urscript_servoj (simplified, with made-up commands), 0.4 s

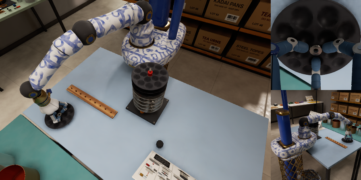R joints 14 77 -10 44 11 60 -131, 660 -187 793, -1 0 -100, -33 94 1, 28, tips 0 -23 133, 19 11 133, -18 11 133. Torso joints 582. Base. Camera 721 378 1515, -48 -32 -82, -52 85 -3
servoj([0.2385, 1.3508, -0.1715, 0.7735, 0.1939, 1.0395, -2.2871])
rq_move(205)
set_thumb([0.000, -0.023, 0.133])
set_index([0.019, 0.011, 0.133])
set_middle([-0.018, 0.011, 0.133])
set_torso([0.582])
set_base([0.000, 0.000, 0.0000])

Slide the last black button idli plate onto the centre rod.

servoj([0.2395, 1.3597, -0.1703, 0.7664, 0.1937, 1.0359, -2.2865])
rq_move(227)
set_thumb([0.000, -0.017, 0.133])
set_index([0.015, 0.009, 0.133])
set_middle([-0.011, 0.006, 0.133])
